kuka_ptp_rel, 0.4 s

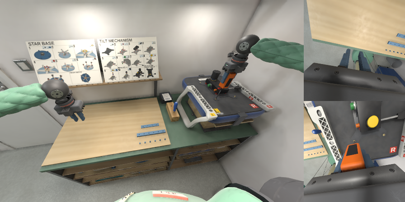R joints 115 79 -109 111 96 -93 26, 654 -542 1182, 0 -1 -100, 9 -100 1, 42. L joints 85 78 -90 134 85 -87 60, 535 369 1060, 0 0 -100, 6 -100 0, 26. Torso joints 769. Base. Head -6 43. Camera 142 -9 1533, 72 -7 -69, -10 -100 0

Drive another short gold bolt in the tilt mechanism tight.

R: PTP_REL {A1 0.80, A2 1.52, A3 2.67, A4 -3.70, A5 0.40, A6 -3.79, A7 -5.55}
R: GRIP(31.8)
L: PTP_REL {A1 0.02, A2 0.10, A3 0.02, A4 0.16, A5 -0.02, A6 0.00, A7 0.06}
